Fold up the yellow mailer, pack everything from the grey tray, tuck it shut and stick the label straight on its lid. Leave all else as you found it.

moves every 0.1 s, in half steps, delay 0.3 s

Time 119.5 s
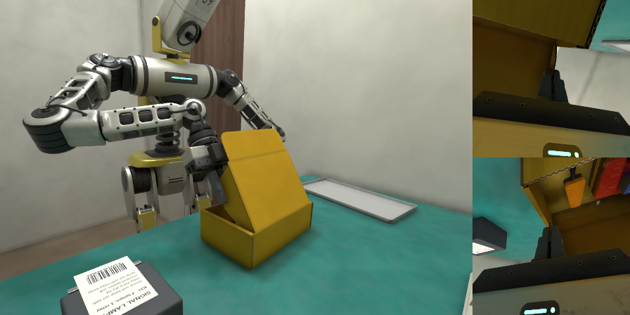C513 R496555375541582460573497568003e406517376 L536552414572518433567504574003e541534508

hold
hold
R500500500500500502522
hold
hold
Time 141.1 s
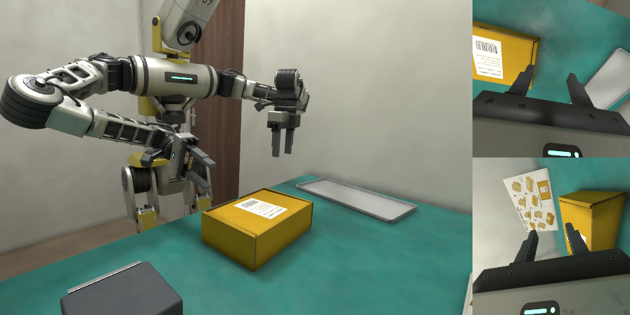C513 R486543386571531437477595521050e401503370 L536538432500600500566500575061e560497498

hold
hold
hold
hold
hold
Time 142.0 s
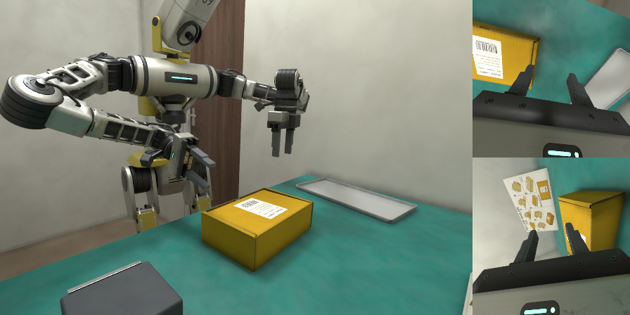C513 R486543386571531437477595521050e401503370 L536538432500600500566500575061e560497498

done
